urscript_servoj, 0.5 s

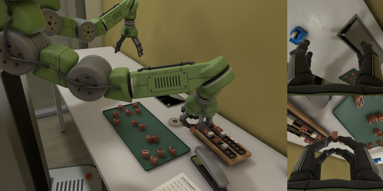R joints 15 -8 65 46 71 -124 -125, 546 -201 101, 15 44 -89, -94 35 2, 10, tips 18 -12 146, 18 13 146, -18 7 144, -18 -7 144. L joints 34 -20 81 55 113 156 -132, 409 421 162, 0 0 -100, 86 -50 0, 126, tips 18 74 147, 18 -74 147, -18 -74 147, -18 74 147. Torso joints 684. Base. Camera 233 -716 504, 21 85 -48, 98 -21 6
servoj([0.2613, -0.1478, 1.1421, 0.7989, 1.2382, -2.1572, -2.1902]) # right
rq_move(235) # right
set_thumb([0.018, -0.012, 0.146]) # right
set_index([0.018, 0.013, 0.146]) # right
set_middle([-0.018, 0.007, 0.144]) # right
set_ring([-0.018, -0.007, 0.144]) # right
servoj([0.5992, -0.3545, 1.4191, 0.9592, 1.9681, 2.7288, -2.2989]) # left
rq_move(0) # left
set_thumb([0.018, 0.074, 0.147]) # left
set_index([0.018, -0.074, 0.147]) # left
set_middle([-0.018, -0.074, 0.147]) # left
set_ring([-0.018, 0.074, 0.147]) # left
set_torso([0.684])
set_base([0.000, 0.000, 0.0000])

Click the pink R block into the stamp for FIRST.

servoj([0.2191, 0.1140, 0.9315, 0.7078, 0.7720, -1.6302, -1.7217]) # right
rq_move(255) # right
set_thumb([0.018, -0.006, 0.144]) # right
set_index([0.018, 0.005, 0.143]) # right
set_middle([-0.018, 0.004, 0.143]) # right
set_ring([-0.018, -0.004, 0.143]) # right
servoj([0.5994, -0.3553, 1.4202, 0.9588, 1.9676, 2.7291, -2.2995]) # left
set_base([0.000, 0.000, 0.0001])
